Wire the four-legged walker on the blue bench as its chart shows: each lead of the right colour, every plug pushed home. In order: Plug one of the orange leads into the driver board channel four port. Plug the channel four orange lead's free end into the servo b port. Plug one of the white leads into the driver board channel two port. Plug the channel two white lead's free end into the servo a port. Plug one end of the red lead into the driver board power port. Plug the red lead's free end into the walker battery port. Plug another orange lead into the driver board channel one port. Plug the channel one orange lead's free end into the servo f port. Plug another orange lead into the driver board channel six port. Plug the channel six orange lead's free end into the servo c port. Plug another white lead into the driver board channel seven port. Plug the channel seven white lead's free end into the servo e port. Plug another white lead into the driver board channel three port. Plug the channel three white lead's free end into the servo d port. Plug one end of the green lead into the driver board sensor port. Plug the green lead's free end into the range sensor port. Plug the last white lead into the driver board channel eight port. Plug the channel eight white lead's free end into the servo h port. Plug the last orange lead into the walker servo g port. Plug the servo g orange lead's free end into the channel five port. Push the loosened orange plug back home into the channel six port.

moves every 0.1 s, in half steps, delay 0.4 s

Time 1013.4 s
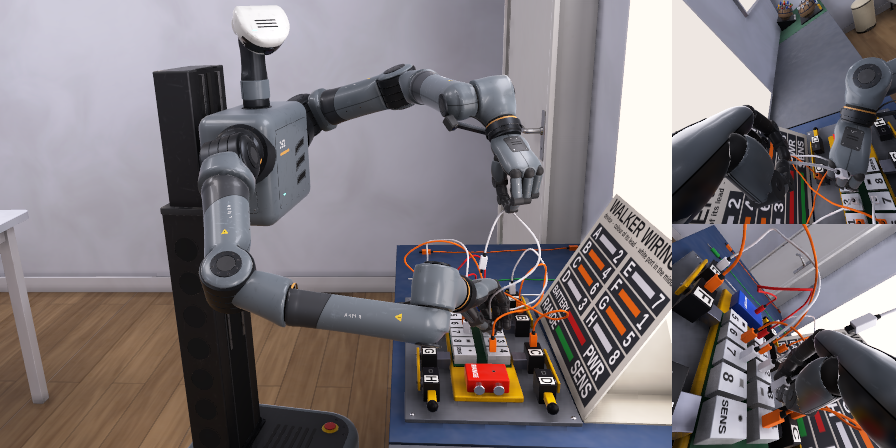C517 R567635517546588513543466583000t514542622i525561626m506551623r487550621e452599498 L577581522500600500470499595000t518461608i524450609m506455563r486457556e538534629

hold
hold
hold
hold
hold
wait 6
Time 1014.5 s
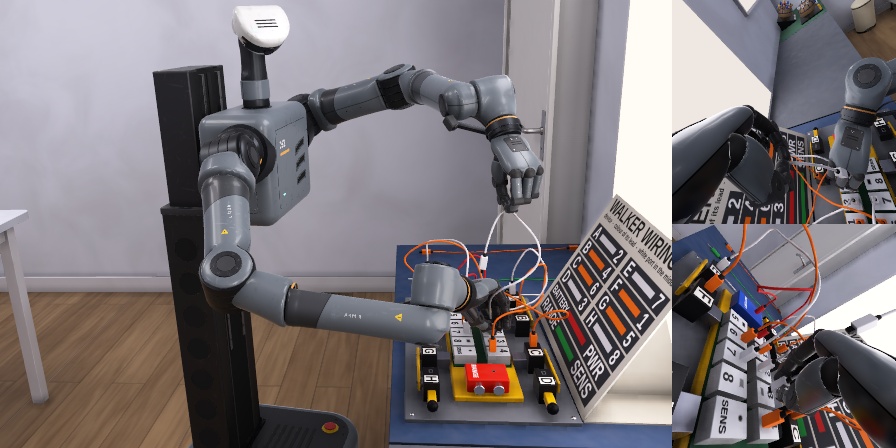C517 R567635517546588513543466583000t514542622i525561626m506551623r487550621e452599498 L577581522500600500470499595000t518461608i524450609m506455563r486457556e538534629

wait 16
R500502500504502506500
R500504500506504512500
R500506498506504510500
R500508498504502506500
R498508502
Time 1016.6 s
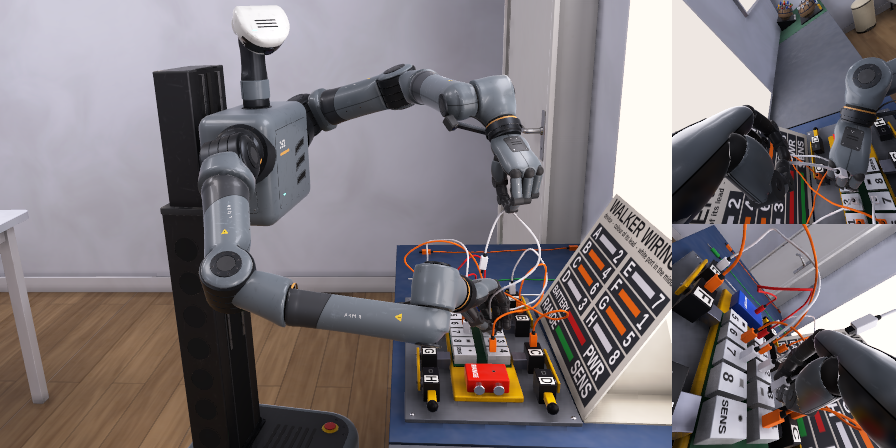C517 R567635517546588513543466583000t514542622i525561626m506551623r487550621e452599498 L577581522500600500470499595000t518461608i524450609m506455563r486457556e538534629

R498506502
R500508500
R500508500
hold
hold
